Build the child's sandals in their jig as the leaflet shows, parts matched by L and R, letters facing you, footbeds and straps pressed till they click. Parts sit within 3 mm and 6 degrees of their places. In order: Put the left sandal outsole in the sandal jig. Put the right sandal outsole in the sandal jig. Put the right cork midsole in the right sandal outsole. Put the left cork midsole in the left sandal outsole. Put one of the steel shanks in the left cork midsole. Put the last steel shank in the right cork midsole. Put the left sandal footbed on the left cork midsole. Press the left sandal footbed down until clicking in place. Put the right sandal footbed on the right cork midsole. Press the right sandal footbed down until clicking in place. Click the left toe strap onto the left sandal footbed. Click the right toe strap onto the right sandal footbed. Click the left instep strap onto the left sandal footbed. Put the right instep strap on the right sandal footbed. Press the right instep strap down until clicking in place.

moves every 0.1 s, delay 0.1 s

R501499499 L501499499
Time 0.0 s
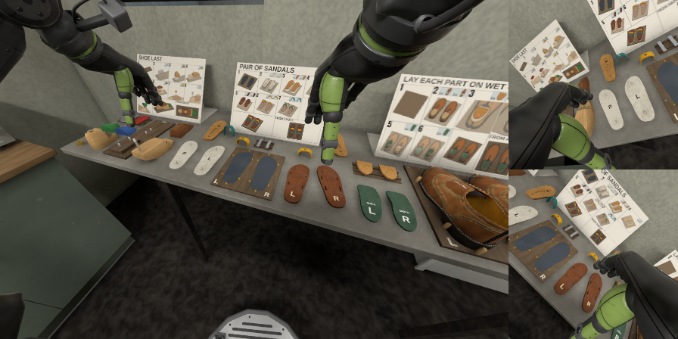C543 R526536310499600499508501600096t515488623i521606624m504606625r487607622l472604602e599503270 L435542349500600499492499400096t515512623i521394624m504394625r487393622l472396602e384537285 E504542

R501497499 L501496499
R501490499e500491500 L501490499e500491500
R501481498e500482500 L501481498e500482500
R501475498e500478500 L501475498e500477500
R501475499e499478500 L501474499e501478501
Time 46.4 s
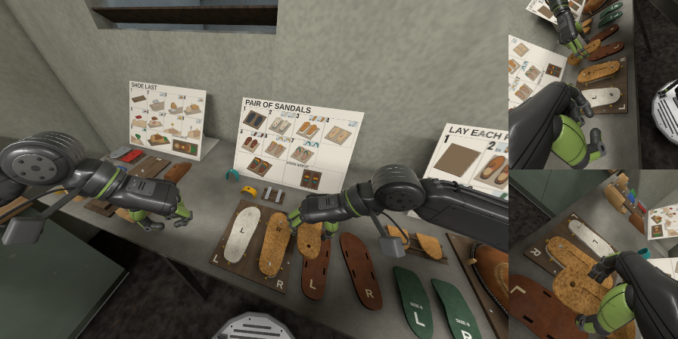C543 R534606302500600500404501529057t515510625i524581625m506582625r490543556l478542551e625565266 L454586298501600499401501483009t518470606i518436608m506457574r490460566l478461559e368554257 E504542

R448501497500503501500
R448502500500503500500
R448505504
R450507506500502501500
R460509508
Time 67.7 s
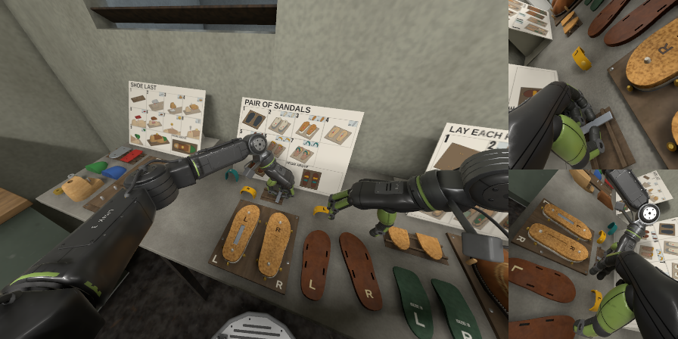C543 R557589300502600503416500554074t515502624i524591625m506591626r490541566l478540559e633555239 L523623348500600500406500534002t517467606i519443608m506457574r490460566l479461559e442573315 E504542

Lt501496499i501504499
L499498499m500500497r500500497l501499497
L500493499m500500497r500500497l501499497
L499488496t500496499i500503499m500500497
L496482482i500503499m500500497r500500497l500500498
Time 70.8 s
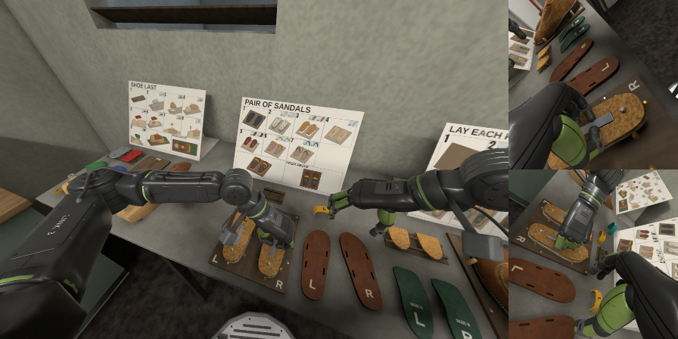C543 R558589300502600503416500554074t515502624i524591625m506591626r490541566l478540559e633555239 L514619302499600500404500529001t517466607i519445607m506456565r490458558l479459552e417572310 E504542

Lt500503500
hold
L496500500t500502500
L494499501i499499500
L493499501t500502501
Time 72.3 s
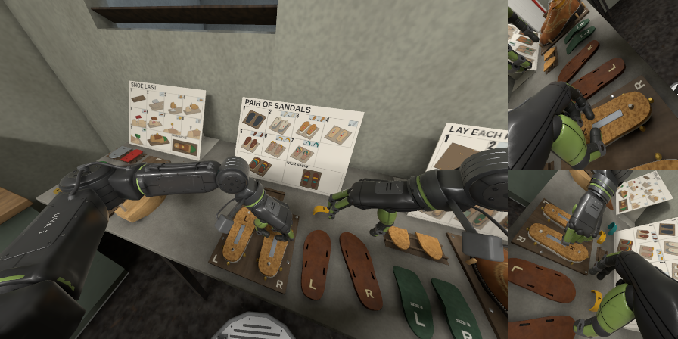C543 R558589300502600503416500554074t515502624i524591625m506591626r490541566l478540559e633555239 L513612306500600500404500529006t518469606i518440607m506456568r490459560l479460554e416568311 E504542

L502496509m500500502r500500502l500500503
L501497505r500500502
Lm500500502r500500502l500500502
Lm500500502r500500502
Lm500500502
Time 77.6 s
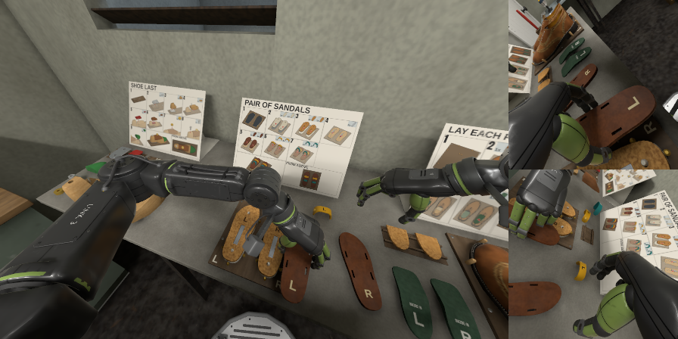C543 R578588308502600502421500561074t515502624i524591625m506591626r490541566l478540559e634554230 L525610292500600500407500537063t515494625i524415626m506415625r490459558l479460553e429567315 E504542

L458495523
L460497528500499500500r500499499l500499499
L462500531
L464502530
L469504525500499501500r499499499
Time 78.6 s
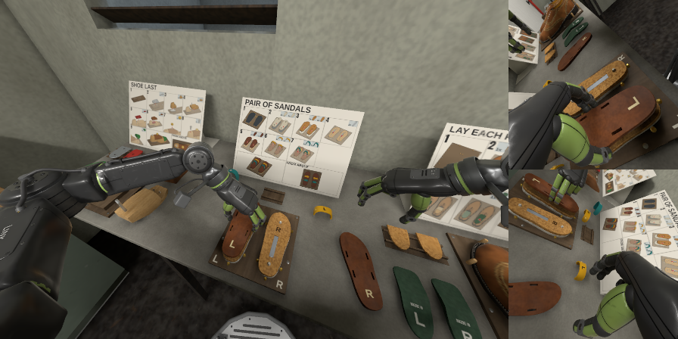C543 R579588308502600502421500562074t515502624i524591625m506591626r490541566l478540559e634554230 L491610315500600500406500534063t515494625i524415626m506415625r490458556l478459551e399566302 E504542

hold
L500504499500501500500
L500509498
L500509498
L500505499
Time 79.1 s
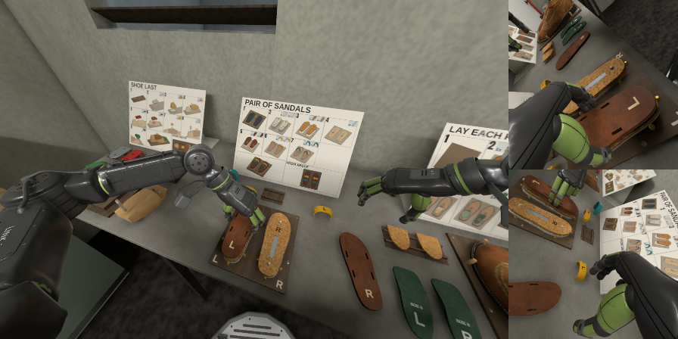C543 R579588308502600502421500562074t515502624i524591625m506591626r490541566l478540559e634554230 L491612315500600500406500535063t515494625i524415626m506415625r490458556l478459551e400567302 E504542

L499502499
L499501499
L499501499
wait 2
Lt500491500i500503500m500505500
L499501499t500497500i500501500m500502500
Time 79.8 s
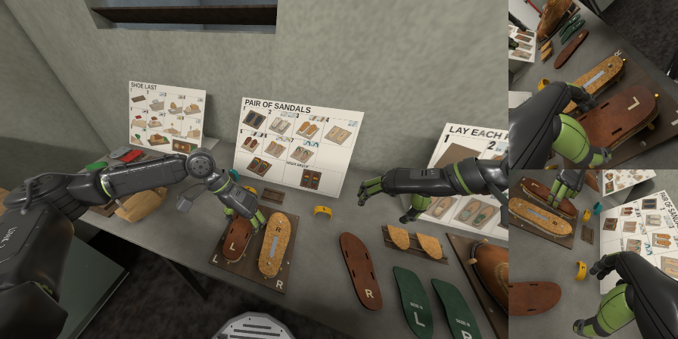C543 R579588308502600502421500562074t515502624i524591625m506591626r490541566l478540559e634554230 L491614315500600500406500535065t515495625i524415626m506414625r490458556l478459551e400568302 E504542

Lt500501500i500499500m500499500
L499499499t500503500i500497500m500497500
L498493499i500497500m500497500
L499487499t500502500
L499489499t500499500i500497500m500497500r500502502l501501502
Lt500499500m500498500r500502506l501503503
Lr500500505l501502505
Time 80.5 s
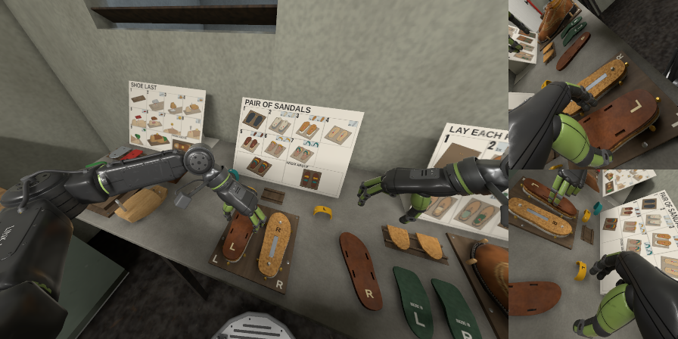C543 R579588308502600502421500561074t515502624i524591625m506591626r490541566l478540559e634554230 L491611315500600500406500535071t515497625i524411626m506410625r490459557l478459552e400567302 E504542

Lt500495500i500505500m500506500r500500508l500501507
Lt500489500i500511500m500511500
Lt500497500i500500499m500503500
Lt500495500i500501500m500502500r500501500l501500500
Li500504500m500504500r500501500l501500500
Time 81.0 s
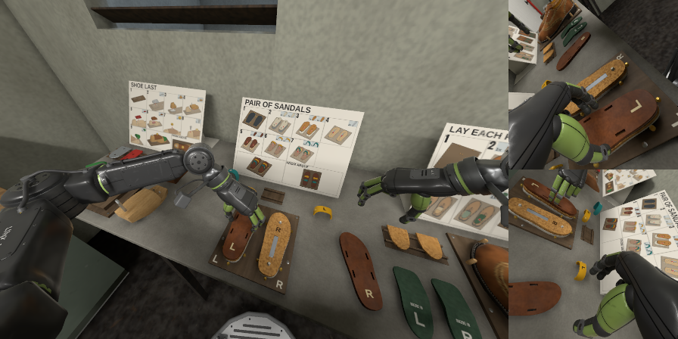C543 R579588308502600502421500562074t515502624i524591625m506591626r490541566l478540559e634554230 L491611315500600500406500535058t515490625i524416625m506417625r490459566l478461560e400567302 E504542

Li500505500m500505500
Lt500497500i500505500
Lt500496500i500501500m500502500r500499500
L499500499i500505500m500505500
L499502499t500496500i500505500
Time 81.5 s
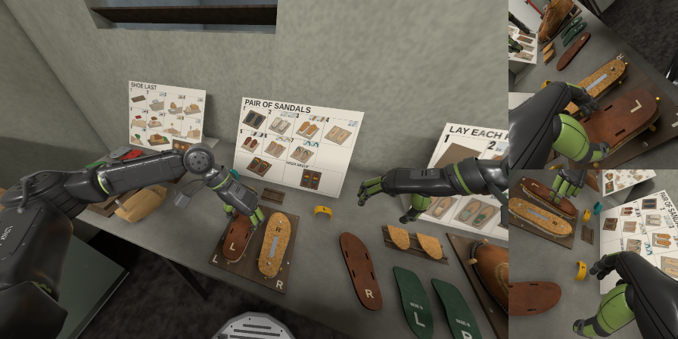C543 R579588308502600502421500562074t515502624i524591625m506591626r490541566l478540559e634554230 L491611315500600500406500535049t515485625i524421626m506422625r490460566l479461559e400567302 E504542

L499504499t500499500i500501500m500501500
L499506499t500494499i500502499m500502499r500500499l500500499
L499507499t500489498i499504499m500505499r500500497l500500497
L499509499t501487498i499505499l501500497
L499511499m500504499r500500497
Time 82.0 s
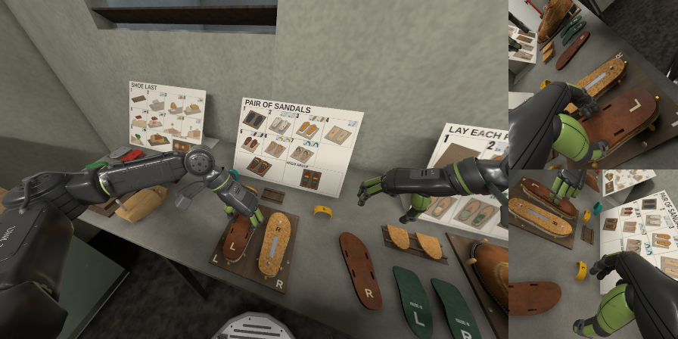C543 R579588308502600502421500562074t515502624i524591625m506591626r490541566l478540559e634554231 L491612315500600500406500535040t515482624i524425625m506428625r490460564l479461558e400568302 E504542

L498513500t501489499i500506500m500503500r500500497l501499497
L498514499t501492499m500501500
L498514499t501494499i500505500m500499500r500500497
Lt500495500i500504500m500498500r500499497l500500498
Lt500496500i500503500m500497501r500499498l500499499
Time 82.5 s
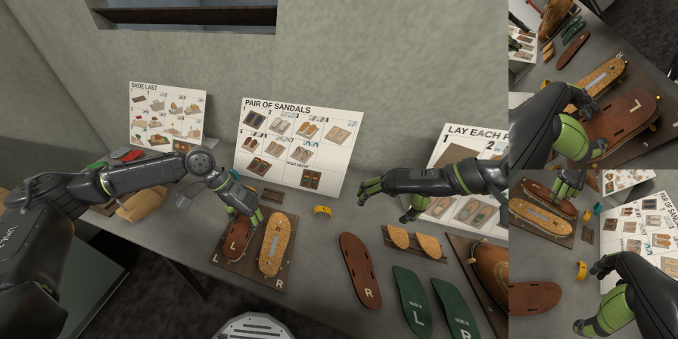C542 R579588308502600502421500562074t515502624i524591625m506591626r490541566l478540559e634554231 L492612316500600500406500535036t515480624i524426625m506430624r490460560l479460554e400568302 E504542

Lt500497500r500499500
R498500499500499500500t500497500i500503500m500503500 L497512499i500502500l500500501
R495506492500494500500 L497503499t500499500i500501500m500498500r500500502
R492512485499487500500 L495491500t500501500i500499500m500496500r500500503l500500502
R489517480499478500500 L486479503500497500500t500504500i500498500m500495500r500500504l501502503e489488494
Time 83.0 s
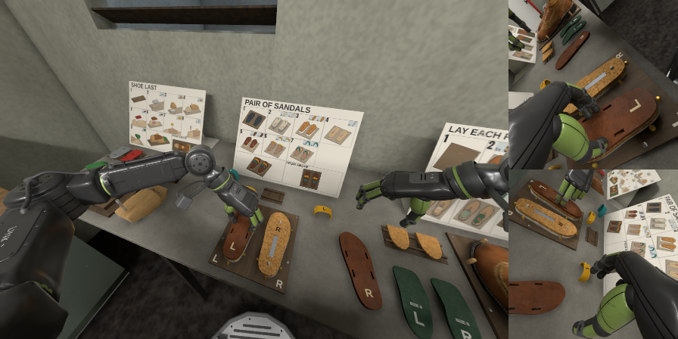C543 R578590306501600502417500556079t515500624i524594625m506594626r490541566l478540559e634554229 L491612315499600500406499535037t515479624i524426625m506428625r490459560l479460554e400568302 E504542

R489520477499473500500 L476471505500492499500t500504501l501502503e480482487
R488525475499472500500 L468473507500489499500l501502503
R488529475499475500500 L466478508500488500500r500500502l500500502
R490530480499485500500 L469484508500490500500
R493527486 L475489507500494500500
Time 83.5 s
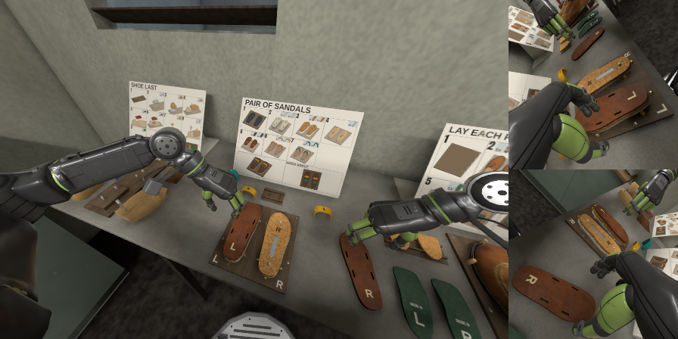C543 R572604293500600500401500513079t515499624i524594625m506594626r490541566l478540559e634555229 L477599319500600500402500519045t515483625i524424625m506423625r490459565l479462558e390561294 E504542

R496520492 L484493504500497501500r500501501l500499501
R499511496 L492496502
R500504498 L496498500l500500501
hold
hold
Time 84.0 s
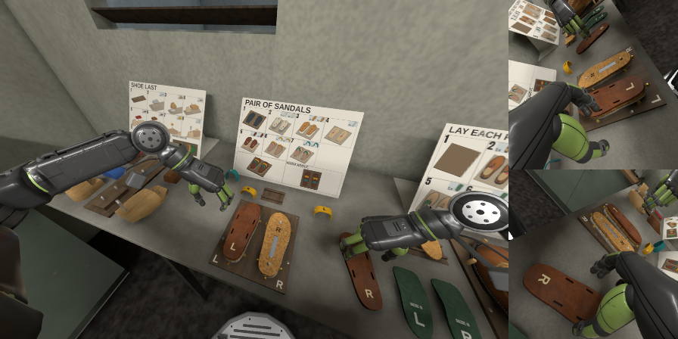C543 R571612290500600500401500512079t515499624i524594625m506594626r490541566l478540559e634555228 L471597321500600500401500515045t515483625i524424625m506423625r490460566l479461560e385560289 E504542

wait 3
L501500499
hold
hold
L499499499
hold
R499500498
R499508496
R500516494
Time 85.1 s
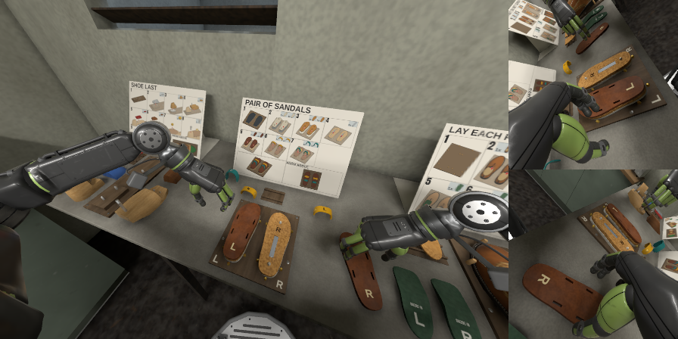C543 R571612290500600500401500512079t515499624i524594625m506594626r490541566l478540559e634555228 L471597321500600500401500515045t515483625i524424625m506423625r490460566l479461560e385560290 E504542

R500519495
R500517497
R499512499
R499508499t500506500i500494500m500495500
Rt500512500i500488500m500489500
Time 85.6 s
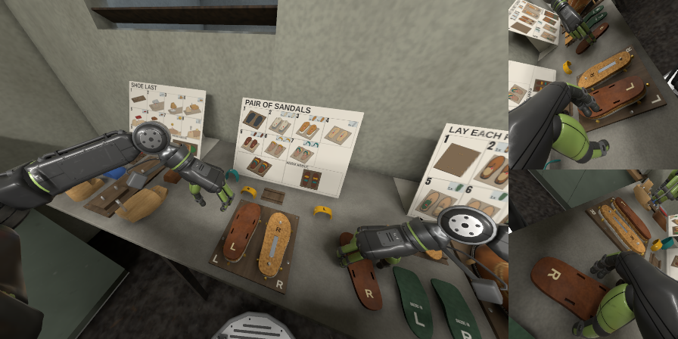C543 R571621289500600499401500512079t515499624i524594625m506594626r490541566l478540559e634556228 L471597321500600500401500515045t515483625i524424625m506423625r490460566l479461560e385560290 E504542

R500499499t500505500i500499500m500496500
Rt500506500i500499500m500497500r500500499
Rt501509500i500497500m500496499r500500497l501500498
Rt501512500i500493500m500494499
Rr500500497l501500497
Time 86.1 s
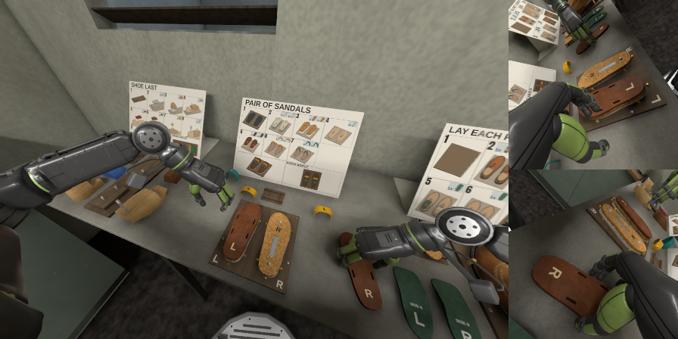C543 R571622289500600500401500512065t515507624i524587626m506588625r490541565l478540559e634556228 L471597321500600500401500515045t515483625i524424625m506423625r490460566l479461560e385560290 E504542

Rt500512500i499494500m500493500r500500497
R499494499r500500497l500500498
R495488499r500500497l500500498
R477487505501502500500t500512499i500495500r500500497l500501498
R458489511500504500500
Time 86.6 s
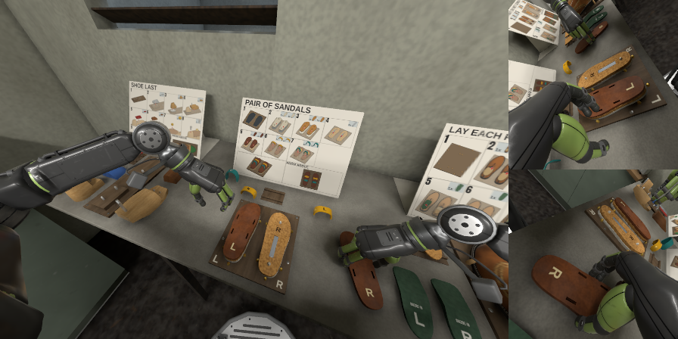C543 R570619289500600500401500512063t515508625i523586626m506587625r490540561l479540555e634556228 L471597321500600500401500515045t515483625i524424625m506423625r490460566l479461560e385560289 E504542

R449489514500506501500r500501497l500501498e495515543
R447490514500508501500
R447490514500509500500
R447491513500509501500r499501499l500501498
R448491513500508501500
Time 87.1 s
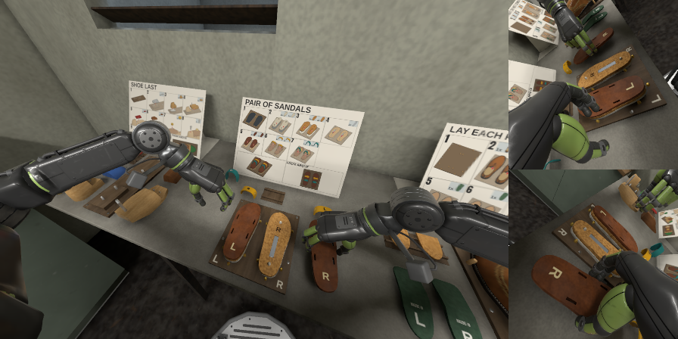C543 R544614297501600500403501524063t515508624i524586626m506587626r490541557l478541552e630564252 L471597321500600500401500515045t515483625i524424625m506423625r490460566l479461560e385560289 E504542

R449492512500507501500
R456494511500506501500r500501499
R466496509500504500500
R479498505
R489498501e490499511
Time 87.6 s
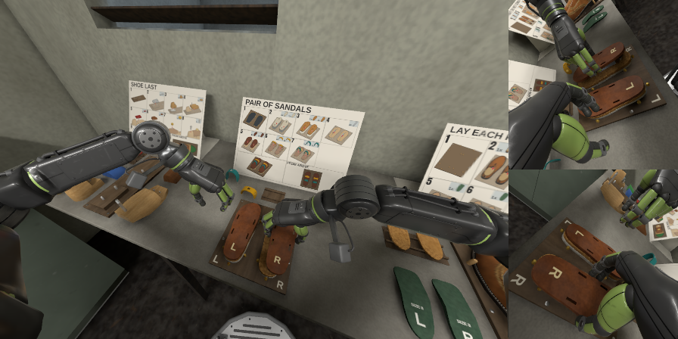C543 R519611304500600500406501535063t515508624i524586626m506587626r490543556l478542551e615570278 L471597321500600500401500515045t515483625i524424625m506423625r490460566l479461560e386560289 E504542

R496499500e498497504
hold
hold
hold
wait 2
R501499498
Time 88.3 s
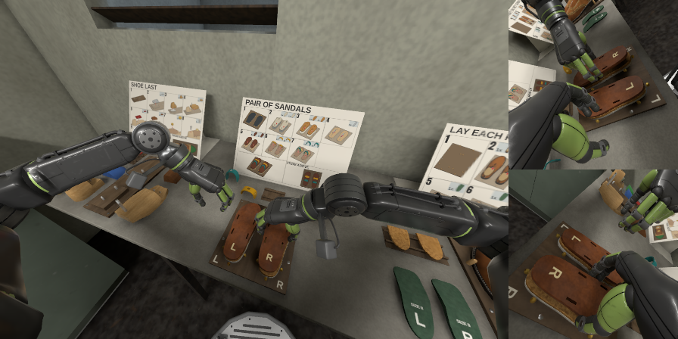C543 R516611305500600500406500535063t515508624i524586626m506587626r490543556l478542551e613570281 L471597321500600500401500515045t515483625i524424625m506423625r490460566l479461560e385560289 E504542

hold
R501499499
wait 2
R500503498501500500500
R500508497502501499500
R501508498
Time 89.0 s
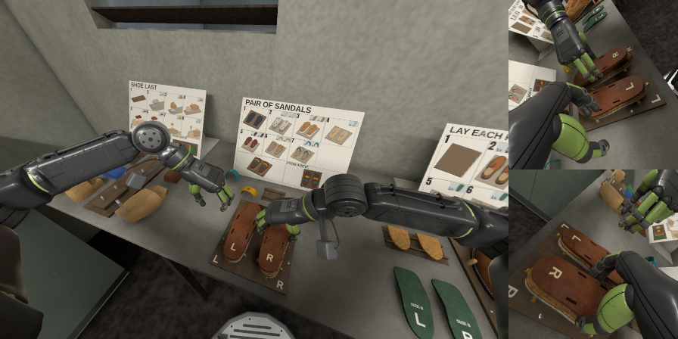C543 R516612305500600500406500535063t515508624i524586626m506587626r490543556l478542551e613570280 L471597321500600500401500515045t515483625i524424625m506423625r490460566l479461560e385560289 E504542

R501505499
R500503499
R500502499
hold
hold
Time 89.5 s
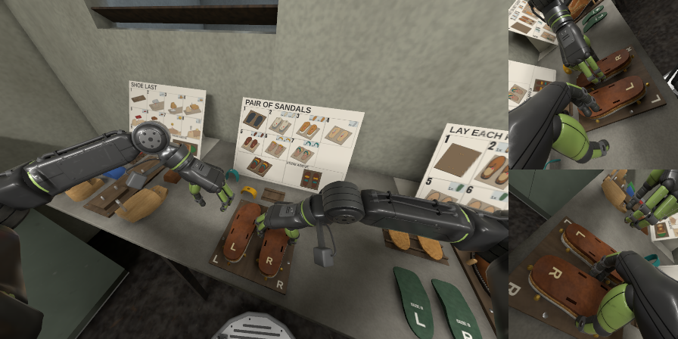C543 R516615304501600501407501536063t515508624i524585626m506587626r490543556l478542551e613572280 L471597321500600500401500515045t515483625i524424625m506423625r490460566l479461560e385560289 E504542

R500500499t501506500i500497500m500497500
R500501499t500499500i500499500m500499500
Rt500498500i500502500m500502500
R501498499t500496500i500505500m500504500
R501492499i500504500m500504500
R500486499m500502500r500500501l500500501
R500490498r500500503l500498504
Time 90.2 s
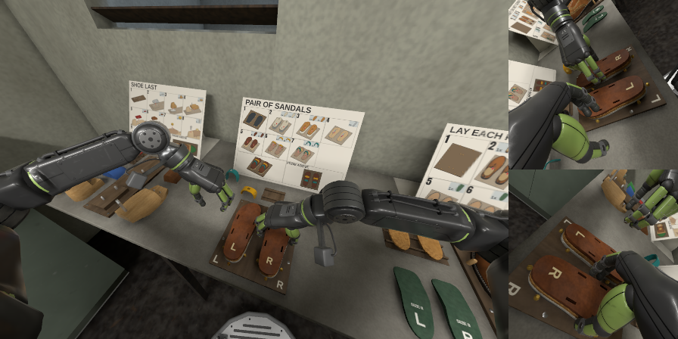C543 R517614304501600501407501536071t515504624i524590626m506590626r490543556l478542551e613571280 L471597321500600500401500515045t515483625i524424625m506423625r490460566l479461560e385560289 E504542

Rr500499503l501497504
Rr500498506l500499504
Rt500506500i500495500m500494500r500498508l501499506
Rt500512500i500489500m500488500r500499506
Rt500502500i499500500m500499500
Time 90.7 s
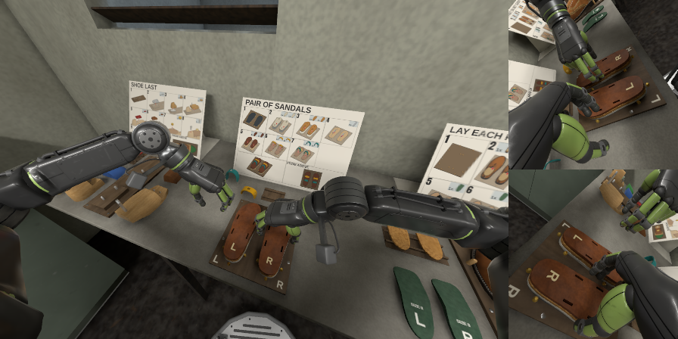C543 R517612304501600501407501536070t515504624i524589626m506590626r490540563l478540556e613570281 L471597321500600500401500515045t515483625i524424625m506423625r490460566l479461560e385560289 E504542

Rt500506500i500498500m500498499r500500499l501500500
Ri500496500m500496500r500500501l500500501
Rt500504500i500496500m500495500l500500501
Rt500502500i500496500m500495500r500500501l500500501
Rt500504500m500499500r500500499l500500499
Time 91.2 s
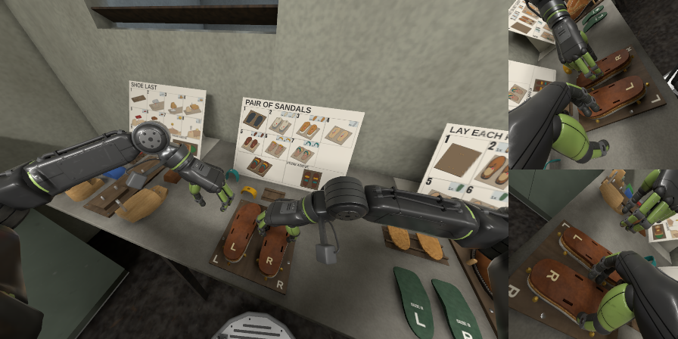C543 R517612304501600501407501536052t515514624i524581626m506581625r490540566l479539560e613570281 L471597321500600500401500515045t515483625i524424625m506423625r490460566l479461560e385560289 E504542

Rt500499500i500500499r500500499l500500499
Rt500504500i500498500m500497500
Rt500504500i500495500m500495500
R500501499
R500504500t500502500i500499500m500499500
R500506500t500506499i500497499m500497499r500500499l501500499
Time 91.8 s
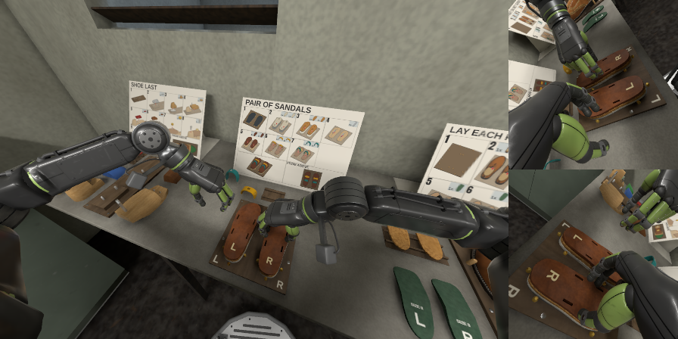C543 R517612304501600501407501536042t515519624i524576626m506575625r490540566l478539559e613570281 L471597321500600500401500515045t515483625i524424625m506423625r490460566l479461560e385560289 E504542

R501507499t500502500i500498500m500498500r500500501l501500500
R501509499t500506499i500496500m500497499r500500499l500501499
R501510499t501511498i499494499m500496499r500500497l500500498
R501512499t501512498m500496499l501500497
R501514499t501511499r500500497l501501497
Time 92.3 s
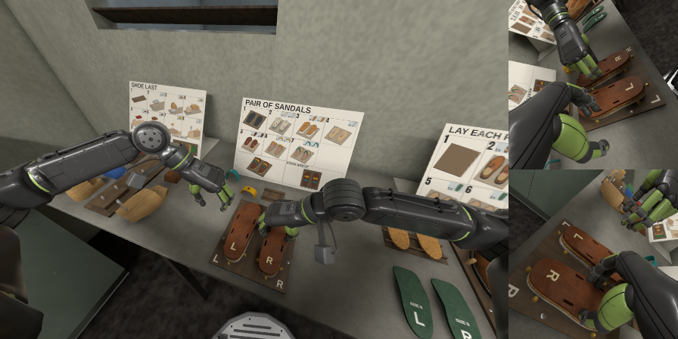C543 R516613305501600502407500536039t515518624i524574625m506572624r490540565l479539558e613571281 L471597321500600500401500515045t515483625i524424625m506423625r490460566l479461560e386560290 E504542

Rt501509499i500497500r500500497
Rt501508500i500498501m500501501l500500498
Rt501506500i500499501m500502501r500500497l500500498
Rt501505500i500500501m500503500r500501498l500501498
Ri501502500m500502500l500501500
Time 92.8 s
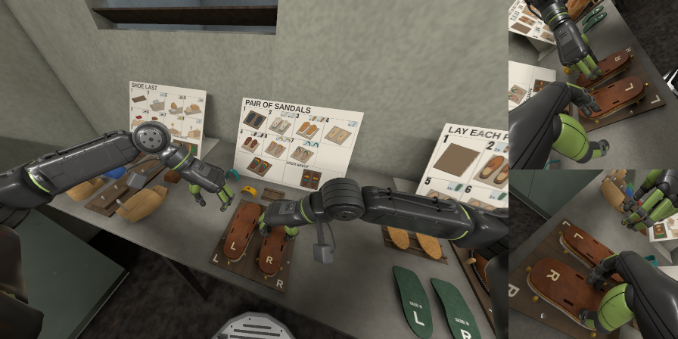C543 R516613305502600502407501536037t515518624i523571625m506570625r490540560l479540554e612571282 L471597321500600500401500515045t515483625i524424625m506423625r490460566l479461560e386560290 E504542

Rt501504500m500502500r500501501l500500501
Rr500500502l500499502
R501512498l500500502 L498499501
R501502498t500502501i500503501m500501501r500500502l500500502 L490496506500496500500
R503491499t500497501i500507501m500506501r500500502 L481493510500492500500
R515482506t500487501i500514501m500514501l500500502 L475491512500488500500
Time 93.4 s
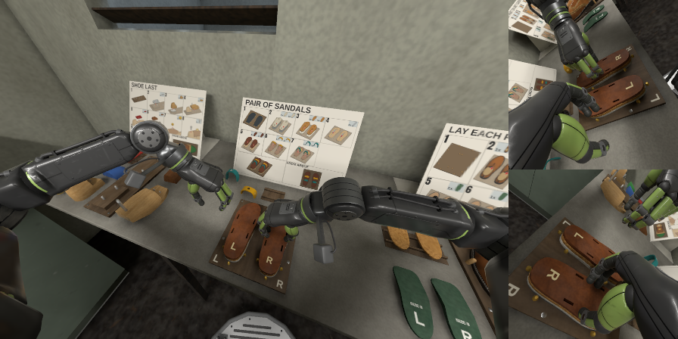C543 R517613305502600501407502536038t515520624i524572625m506573625r490541561l478540556e612571281 L469596322500600500401500513045t515483625i524424625m506423625r490460566l479461560e384560288 E504542

R529479513501499501500t500487500i500513500m500513500r500500502 L472490512500486500500
R537484518500498501500l500500502 L474491512501487500500
R540490520500498501500r500500502 L478493511501489500500
R542495521500498501500r500500502 L485496508
R542498521499498500500l501499501 L491498505500498500500
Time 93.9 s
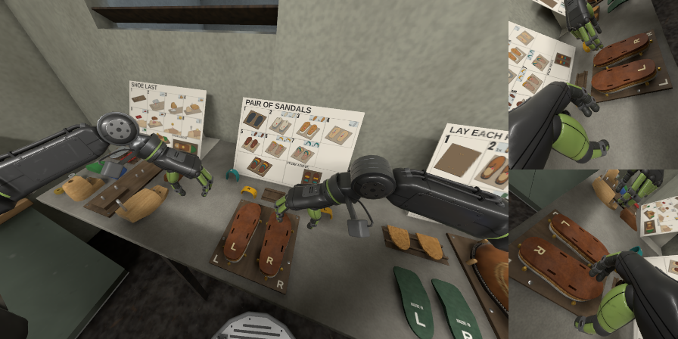C543 R532605312500600501406500534065t515507625i524587625m506587626r490541564l478540558e621565271 L455592329500600500401500490045t515483625i524424625m506423625r490460566l479461560e378558279 E504542

R541500522500498500500r500499501l501499501
R540503521500498500500
R534505516
R526505512500499499500e503497495
R516505507
